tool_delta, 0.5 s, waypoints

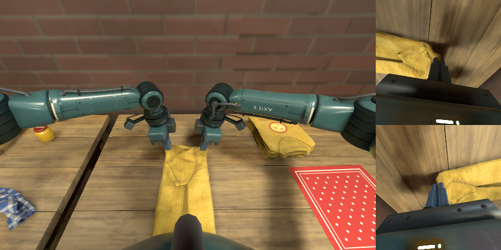R 54 449 389, -15 99 5, 4 5 -100, 4. L -70 444 388, 15 99 5, 3 -5 100, 4. Base. Head 0 42. Camera 1342, 0 67 74, 100 0 0

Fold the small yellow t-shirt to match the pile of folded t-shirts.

R491540455514499491498 L493459457487499509498 B500500500 E500501
